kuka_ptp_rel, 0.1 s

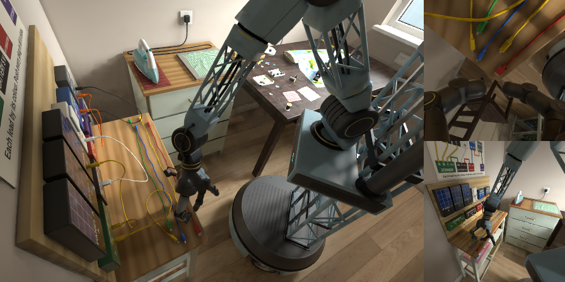R joints -32 36 6 120 -131 -32 -90, 437 441 822, -24 38 -89, -16 -92 -35, 22, tips 0 -23 158, 30 125 156, 0 21 160, -30 125 157. Torso joints 447. Base. Camera 335 702 1519, 18 -64 -75, -92 -37 10

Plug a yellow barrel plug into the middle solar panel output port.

PTP_REL {A1 -0.16, A2 1.30, A3 -0.88, A4 -1.73, A5 -0.50, A6 -3.47, A7 3.30}
